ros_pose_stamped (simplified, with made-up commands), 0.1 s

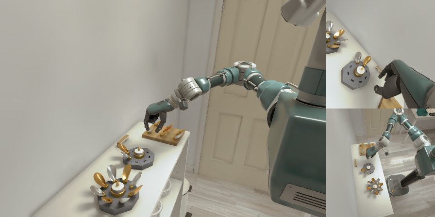R 512 -150 119, 17 -2 -98, 92 35 16, 12, tips 15 28 125, 15 66 126, 6 44 74, -10 40 66, -22 39 59. Camera 191 501 490, 37 -86 -36, -91 -41 6
pose: {position: {x: 0.5119, y: -0.1501, z: 0.1187}, orientation: {x: 0.569, y: 0.818, z: 0.043, w: 0.076}}
gripper: {position: 0.0118}
thumb: {thumb_x: 0.0150, thumb_y: 0.0279, thumb_z: 0.1248}
index: {index_x: 0.0153, index_y: 0.0655, index_z: 0.1257}
middle: {middle_x: 0.0063, middle_y: 0.0437, middle_z: 0.0745}
ring: {ring_x: -0.0101, ring_y: 0.0399, ring_z: 0.0661}
little: {little_x: -0.0216, little_y: 0.0393, little_z: 0.0592}

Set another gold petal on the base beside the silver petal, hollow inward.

pose: {position: {x: 0.5022, y: -0.1785, z: 0.1213}, orientation: {x: 0.468, y: 0.879, z: 0.046, w: 0.076}}
gripper: {position: 0.0116}
thumb: {thumb_x: 0.0147, thumb_y: 0.0274, thumb_z: 0.1247}
index: {index_x: 0.0150, index_y: 0.0658, index_z: 0.1249}
middle: {middle_x: 0.0063, middle_y: 0.0439, middle_z: 0.0746}
ring: {ring_x: -0.0102, ring_y: 0.0399, ring_z: 0.0662}
little: {little_x: -0.0213, little_y: 0.0393, little_z: 0.0586}
